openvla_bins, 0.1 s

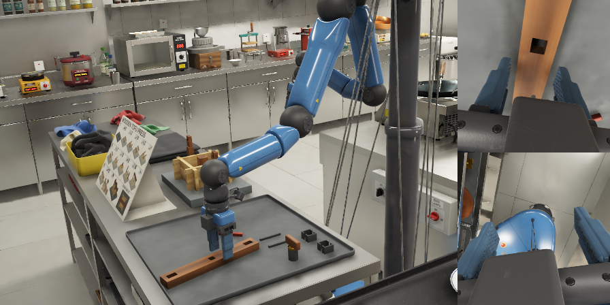R 279 -181 2168, -13 88 45, 60 -29 75, 94. L -21 266 1386, 8 95 31, -59 -21 78, 54. Base. Camera 719, -7 -95 -31

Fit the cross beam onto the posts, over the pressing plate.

128 128 128 128 128 128 255 128 132 129 128 128 128 147 128 128 128
